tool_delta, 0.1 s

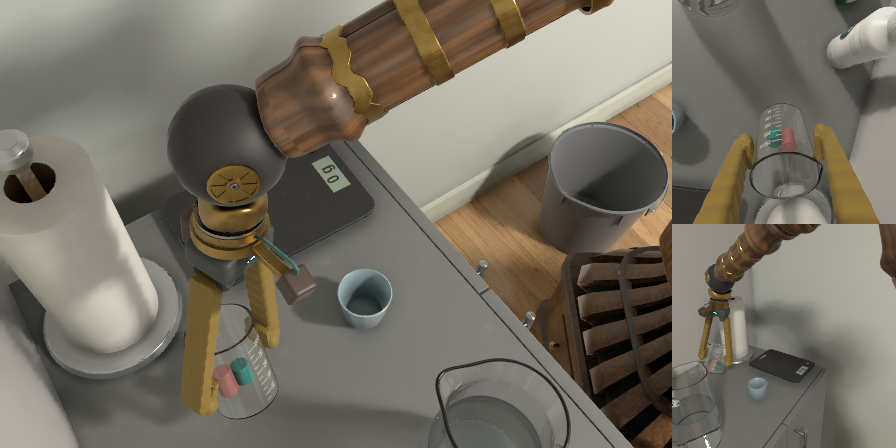R -125 726 295, -11 98 -17, -57 -20 -80, 86. Camera 844, -1 83 55, 100 1 0

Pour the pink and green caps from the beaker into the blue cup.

R515486495494508517490
